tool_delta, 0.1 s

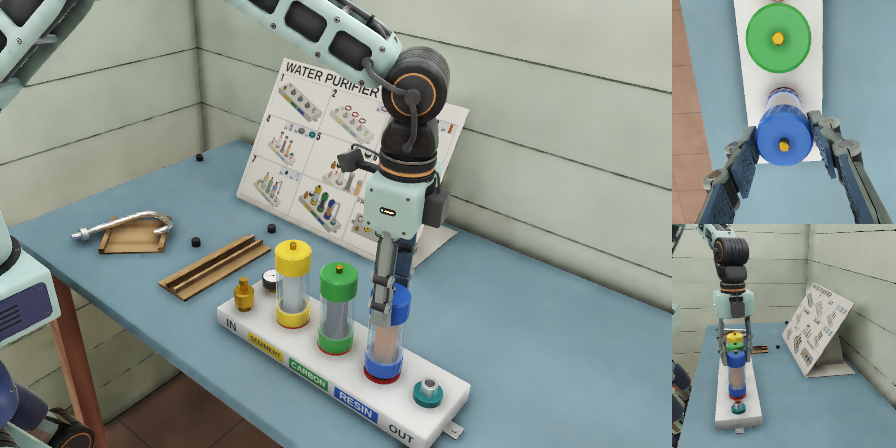R 90 468 591, 0 100 1, 45 0 90, 51. Base. Camera 1471, 2 52 85, 100 -4 0

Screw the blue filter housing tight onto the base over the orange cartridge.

R500500500500500513489 B500500500
